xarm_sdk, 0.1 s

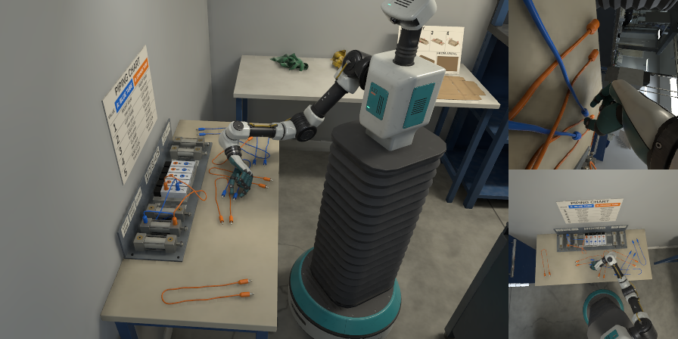R 526 -160 882, 62 51 -60, -63 77 0, 13, tips 15 27 124, 15 67 126, 6 43 75, -10 40 66, -21 39 60. Base. Camera 985 859 1864, -36 -70 -61, -89 45 2
arm.set_servo_cartesian([526.4, -160.4, 882.4, 180.0, 53.1, -140.6])
arm.set_gripper_position(119)
arm.move_thumb(14.9, 26.7, 124.4)
arm.move_index(15.2, 67.1, 125.8)
arm.move_middle(6.4, 43.2, 74.5)
arm.move_ring(-9.6, 40.1, 65.8)
arm.move_little(-21.4, 38.9, 59.6)
base.move(0.0, 0.0, 0.0)

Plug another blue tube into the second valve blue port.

arm.set_servo_cartesian([527.1, -160.0, 873.7, 180.0, 53.1, -140.7])
arm.set_gripper_position(120)
arm.move_thumb(15.0, 27.0, 124.4)
arm.move_index(15.1, 67.1, 125.7)
arm.move_middle(6.4, 43.2, 74.7)
arm.move_ring(-9.6, 40.1, 65.7)
arm.move_little(-21.3, 38.9, 59.5)
base.move(-0.1, 0.1, 0.0)
